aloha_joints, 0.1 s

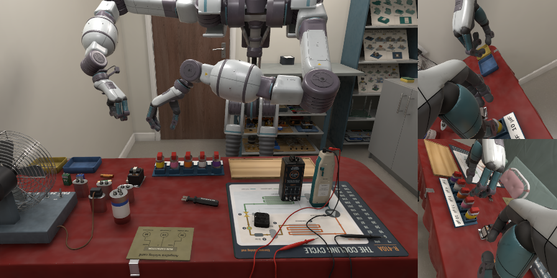R joints 60 103 -84 115 128 -34 -74, 375 -527 196, 1 0 -100, 57 82 0, 10, tips 24 37 133, 26 80 136, 8 54 93. L joints 68 7 -88 110 43 -64 27, 385 -323 187, -1 -2 -100, -26 97 -2, 36, tips 21 -29 153, 33 -86 155, 9 -86 154. Torso joints 554. Base. Camera 1438 65 600, -90 -18 -39, -19 98 -1
[1.178, 0.129, -1.532, 1.920, 0.743, -1.110, 0.474, 0.31, 0.021, -0.029, 0.153, 0.033, -0.086, 0.155, 0.009, -0.086, 0.154, 1.039, 1.801, -1.460, 1.999, 2.231, -0.600, -1.297, 0.08, 0.024, 0.037, 0.133, 0.026, 0.080, 0.136, 0.008, 0.054, 0.093, 0.554, 0.000, 0.000, 0.000]

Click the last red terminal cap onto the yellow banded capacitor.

[1.180, 0.126, -1.524, 2.003, 0.731, -1.183, 0.531, 0.31, 0.021, -0.029, 0.153, 0.033, -0.086, 0.154, 0.009, -0.087, 0.154, 1.039, 1.800, -1.459, 1.998, 2.229, -0.601, -1.295, 0.08, 0.024, 0.037, 0.133, 0.026, 0.079, 0.136, 0.008, 0.054, 0.092, 0.554, 0.000, 0.000, 0.000]
